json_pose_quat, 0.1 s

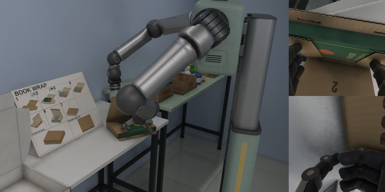R 510 -155 34, -18 23 -95, -58 76 30, 0, tips 0 0 145, 23 12 108, 0 11 108, -23 11 108. L 389 -68 52, 43 -62 -65, 75 65 -12, 120, tips 0 69 145, 23 -68 147, 0 -68 147, -23 -68 147. Base. Camera 43 1305 704, 21 -92 -34, -97 -23 4
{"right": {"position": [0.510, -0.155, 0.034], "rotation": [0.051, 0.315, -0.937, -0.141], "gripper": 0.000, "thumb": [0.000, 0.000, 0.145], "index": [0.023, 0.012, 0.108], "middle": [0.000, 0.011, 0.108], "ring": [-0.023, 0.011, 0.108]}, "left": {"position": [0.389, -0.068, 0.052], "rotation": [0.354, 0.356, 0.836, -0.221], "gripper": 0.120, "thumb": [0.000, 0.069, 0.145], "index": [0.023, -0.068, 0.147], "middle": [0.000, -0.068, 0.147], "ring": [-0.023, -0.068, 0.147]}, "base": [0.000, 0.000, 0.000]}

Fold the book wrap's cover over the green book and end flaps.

{"right": {"position": [0.501, -0.146, 0.032], "rotation": [0.043, 0.322, -0.938, -0.120], "thumb": [0.000, 0.000, 0.144], "index": [0.023, 0.011, 0.109], "middle": [0.000, 0.012, 0.109]}, "left": {"position": [0.388, -0.066, 0.043], "rotation": [0.350, 0.360, 0.837, -0.216], "gripper": 0.105, "thumb": [0.000, 0.064, 0.147], "index": [0.023, -0.056, 0.149]}}
